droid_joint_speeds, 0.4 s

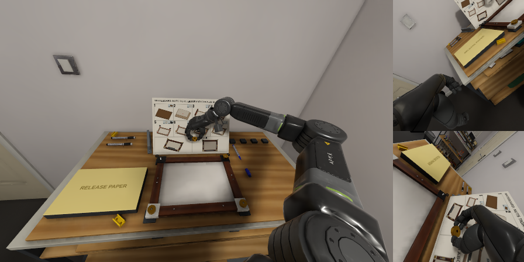R joints 103 78 -94 99 100 -53 -31, 511 -387 137, 16 -12 -98, 70 71 3, 21, tips 14 30 124, 23 66 125, 6 66 125, -10 43 55, -22 42 50. L joints 90 88 -79 116 99 -58 -11, 421 349 136, 0 0 -100, -79 61 0, 51, tips 15 -13 124, 24 -80 126, 6 -80 126, -10 -40 66, -21 -39 60. Torso joints 229. Base. Head -38 30. Camera 115 -56 534, 63 -53 -57, -61 -79 6

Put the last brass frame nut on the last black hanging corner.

[-0.08, -0.48, -0.14, -0.04, -0.05, 0.23, 0.07, 0.94, 0.000, 0.000, 0.000, 0.000, 0.000, 0.000, 0.000, 0.000, 0.000, 0.000, 0.000, 0.000, 0.000, 0.000, 0.000, 0.00, 0.00, 0.00, 0.00, 0.00, 0.00, 0.00, 0.46, 0.000, 0.000, 0.000, 0.000, 0.000, 0.000, 0.000, 0.000, 0.000, 0.000, 0.000, 0.000, 0.000, 0.000, 0.000, -0.001, 0.000, 0.000, 0.000, 0.00, 0.00]
